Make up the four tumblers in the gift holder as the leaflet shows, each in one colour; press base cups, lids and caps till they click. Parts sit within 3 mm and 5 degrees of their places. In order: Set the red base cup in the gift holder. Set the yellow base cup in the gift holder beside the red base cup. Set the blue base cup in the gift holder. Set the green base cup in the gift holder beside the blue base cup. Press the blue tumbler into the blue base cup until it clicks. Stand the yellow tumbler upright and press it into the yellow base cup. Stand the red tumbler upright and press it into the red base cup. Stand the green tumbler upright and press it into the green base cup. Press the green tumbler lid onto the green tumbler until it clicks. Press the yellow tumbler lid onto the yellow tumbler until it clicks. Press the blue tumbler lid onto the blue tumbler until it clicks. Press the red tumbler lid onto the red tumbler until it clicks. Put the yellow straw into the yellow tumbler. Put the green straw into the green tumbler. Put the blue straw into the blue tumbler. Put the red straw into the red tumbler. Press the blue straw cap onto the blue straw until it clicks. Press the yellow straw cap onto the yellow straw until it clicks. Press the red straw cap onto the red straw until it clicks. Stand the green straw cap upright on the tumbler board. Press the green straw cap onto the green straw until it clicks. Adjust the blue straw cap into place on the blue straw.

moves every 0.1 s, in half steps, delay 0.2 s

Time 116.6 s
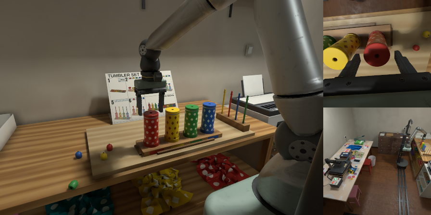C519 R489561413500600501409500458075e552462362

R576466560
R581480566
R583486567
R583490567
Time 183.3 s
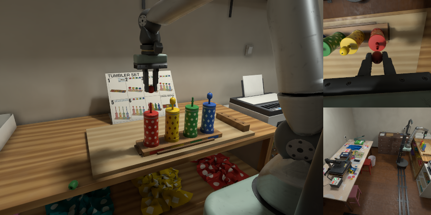C519 R490540412500600500409500459022e559460359

hold
R497518501497500501500
R497534501
R497540501
R501536498
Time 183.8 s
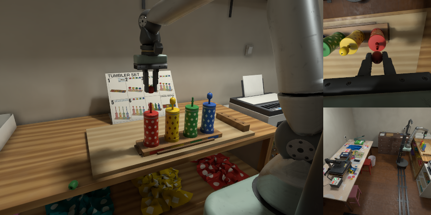C519 R489542412500600500409500459022e559460359

R500530500
R500522500
R500510500
hold
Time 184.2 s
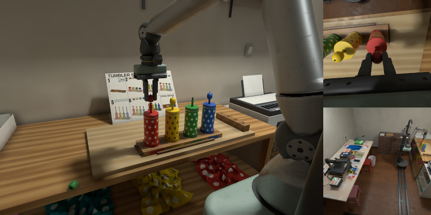C519 R489550412500600499409500459022e557461361

R500500500
hold
R500502500
R500508500
R500516500
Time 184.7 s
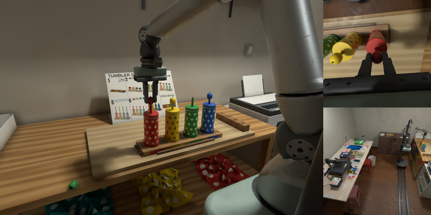C519 R489551412500600499409499459022e557461361

R500520500
R500520500
R500520500
R501526498
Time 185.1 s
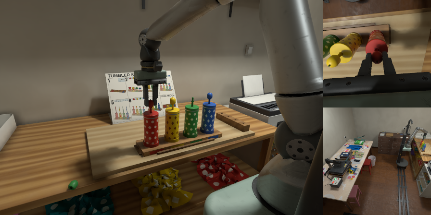C519 R489554412500600499409500459022e556461362

R501526498
R501524498
R500512500
R501500498
R501486498
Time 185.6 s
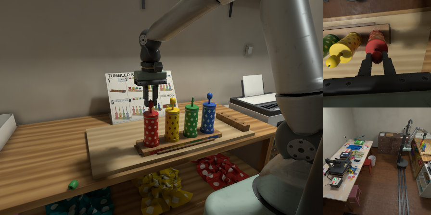C519 R489554412499600500409499459022e556461362

R500476500
R500480500
hold
hold
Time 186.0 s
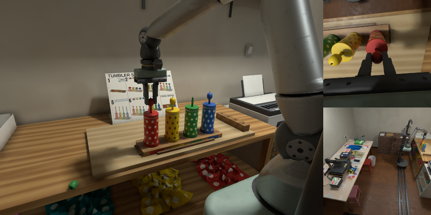C519 R489553412500600499409500459022e557461362

hold
R500508500
R500514500
R500516500
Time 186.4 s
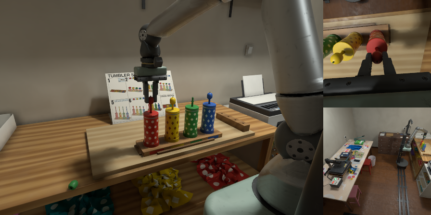C519 R489551412500600499409500459022e557461361

R500514500
R500510500
hold
hold
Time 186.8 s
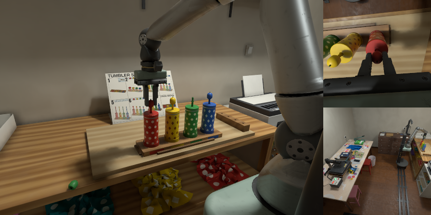C519 R489554412500600499409500459022e556461362

R500500500500500500518
hold
hold
hold
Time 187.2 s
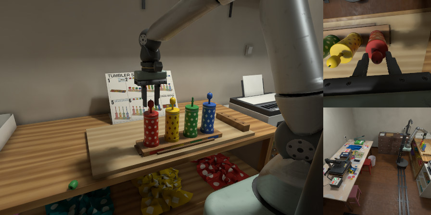C519 R489554412500600499409500459040e556461362

R499496502
R499484502
R500468500
R499452497498500499500
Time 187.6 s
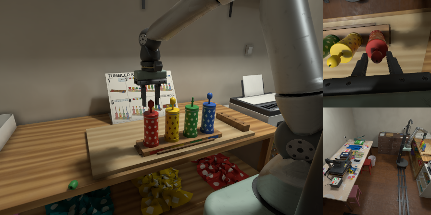C519 R489554412500600499409500459040e556461362

R481456482492506497500
R453474455485512494500
R432496436480516491500
R426514432478518492500
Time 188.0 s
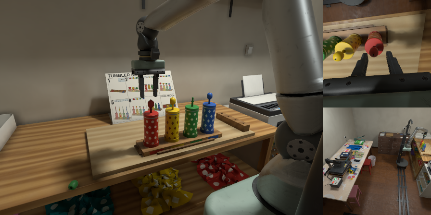C519 R486545409501600495408499462040e557461361

R426524432478518492500
R429526431477518494500
R427528430478518497500
R426528432478518497500
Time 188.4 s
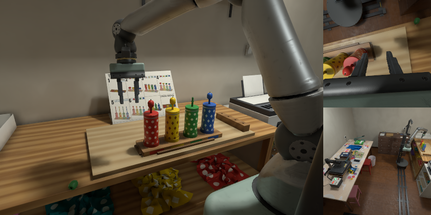C519 R470548394506597479403500475040e545466366

R426528432478518497500
R426528434478518497500
R427532433477518498500
R428538435476518500500
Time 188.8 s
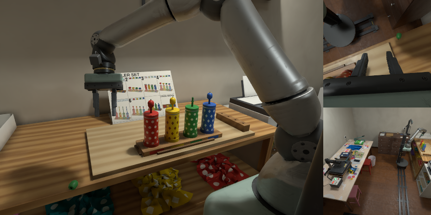C519 R453554379504592462401500488040e533473369

R433548442477518501500
R443564449477518501500
R455576459477518501500
R466586472476518503500
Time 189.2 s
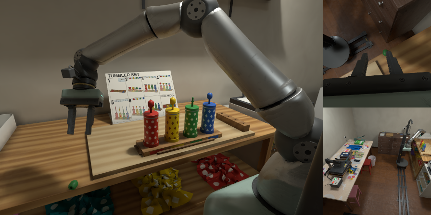C519 R438563365499584446400500502040e522483372

R480590484478518504500
R490590493482516505500
R497572498488512504500
R498546499
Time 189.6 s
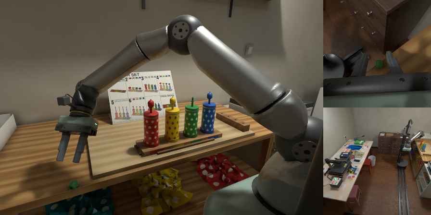C519 R432582360490573433401500515040e514494379

R500524500
R500510500500500500500
hold
R502498501
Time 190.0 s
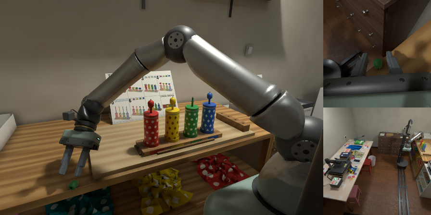C519 R431592359486571430402500519040e512499383

hold
R500508500
R500524500500496500500
R499536502
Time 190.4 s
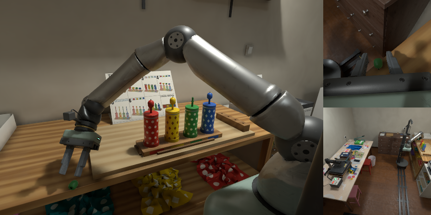C519 R431592359486571430402500519040e512499383

R499542502
R500538500
R501530498
R500518500
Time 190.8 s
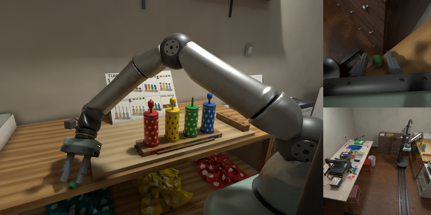C519 R431600359488570430402500517040e510504384

R500508500
hold
hold
R500500500500500500460
